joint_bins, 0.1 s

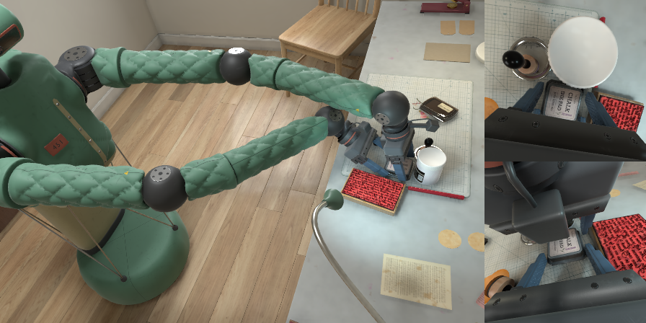R joints 86 -10 -98 44 -146 62 82, 1101 247 21, 84 -11 -53, -13 -99 -1, 75. L joints 85 19 -77 40 -106 75 13, 1151 240 28, 31 -4 -95, -13 -99 0, 80. Torso joints 455. Camera 1110 -487 893, -37 55 -75, 91 36 -19

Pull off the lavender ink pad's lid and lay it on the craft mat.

128 128 128 128 128 128 128 150 128 128 128 128 128 128 128 93 128
